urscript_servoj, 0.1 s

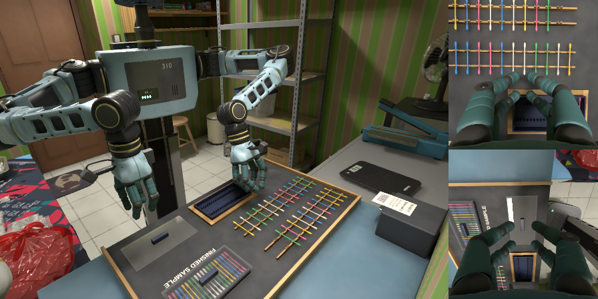R joints 74 45 -71 99 -100 99 40, 490 -191 145, 0 0 -100, -98 -21 0, 26, tips 19 -21 131, 19 21 131, -19 21 131, -19 -21 131. L joints 96 37 -113 112 -117 70 6, 493 128 78, 37 8 -92, 22 -98 1, 9, tips 19 12 131, 19 -13 131, -19 -13 131, -19 13 131. Torso joints 717. Base. Camera 986 -249 492, -78 45 -43, 51 86 -4
servoj([1.2938, 0.7808, -1.2456, 1.7270, -1.7462, 1.7243, 0.6902]) # right
rq_move(196) # right
set_thumb([0.019, -0.021, 0.131]) # right
set_index([0.019, 0.021, 0.131]) # right
set_middle([-0.019, 0.021, 0.131]) # right
set_ring([-0.019, -0.021, 0.131]) # right
servoj([1.6784, 0.6389, -1.9787, 1.9537, -2.0389, 1.2241, 0.1014]) # left
rq_move(235) # left
set_thumb([0.019, 0.012, 0.131]) # left
set_index([0.019, -0.013, 0.131]) # left
set_middle([-0.019, -0.013, 0.131]) # left
set_ring([-0.019, 0.013, 0.131]) # left
set_torso([0.717])
set_base([0.000, 0.000, 0.0000])

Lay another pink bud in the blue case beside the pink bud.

rq_move(195) # right
servoj([1.6745, 0.7959, -2.0442, 1.9915, -2.1933, 1.1522, 0.0574]) # left
rq_move(234) # left
set_base([0.000, 0.000, -0.0001])
